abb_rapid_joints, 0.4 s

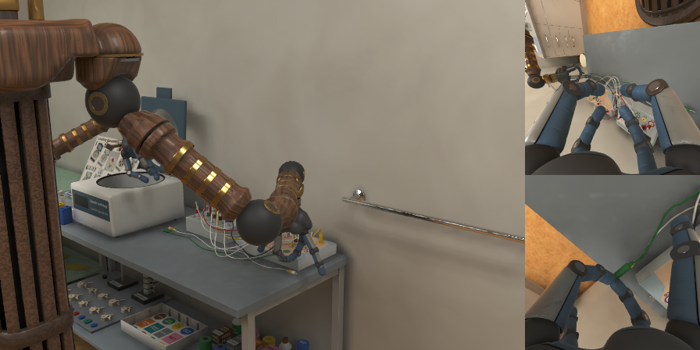R joints 67 52 -92 102 53 -95 35, 620 -333 63, 0 3 -100, 100 -1 0, 0, tips 0 -7 163, 127 0 172, 0 8 163, -128 0 171. L joints 83 48 -81 122 94 -91 -8, 521 227 277, 0 -71 -71, -70 50 -50, 45, tips 0 32 179, 32 0 179, 0 -32 179, -32 0 179. Torso joints 432. Base. Camera -650 -1413 755, 71 66 -24, 68 -73 -1
T_ROB_R: MoveAbsJ [66.7,51.5,-92.1,102.2,53.0,-95.0,35.0], vmax, fine, tool0;
T_ROB_R: g_MoveTo 0.0;
T_ROB_R: Set_thumb [0.0,-7.4,163.3];
T_ROB_R: Set_index [127.4,0.1,171.7];
T_ROB_R: Set_middle [0.0,8.1,163.5];
T_ROB_R: Set_ring [-127.7,-0.2,171.3];
T_ROB_L: MoveAbsJ [82.7,48.2,-81.4,121.6,94.4,-91.4,-8.4], vmax, fine, tool0;
T_ROB_L: g_MoveTo 45.1;
T_ROB_L: Set_thumb [0.0,32.4,178.7];
T_ROB_L: Set_index [32.2,0.1,179.0];
T_ROB_L: Set_middle [-0.1,-32.3,178.7];
T_ROB_L: Set_ring [-31.6,0.1,178.9];
Set_torso [432.3];
Set_base [0.0,0.0,0.0];

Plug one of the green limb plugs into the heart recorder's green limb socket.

T_ROB_R: MoveAbsJ [73.5,53.7,-86.9,115.4,67.5,-99.3,38.9], vmax, fine, tool0;
T_ROB_R: Set_thumb [0.0,2.6,154.8];
T_ROB_R: Set_index [122.9,0.1,173.5];
T_ROB_R: Set_middle [0.0,-8.4,150.0];
T_ROB_R: Set_ring [-124.3,-0.2,173.3];
T_ROB_L: MoveAbsJ [81.8,48.0,-81.6,122.5,93.7,-90.8,-6.9], vmax, fine, tool0;
T_ROB_L: g_MoveTo 45.0;
T_ROB_L: Set_thumb [0.0,32.7,178.9];
T_ROB_L: Set_index [32.0,0.1,179.2];
T_ROB_L: Set_middle [-0.1,-32.1,179.2];
T_ROB_L: Set_ring [-32.0,0.1,179.1];
Set_base [-0.1,0.0,0.0];
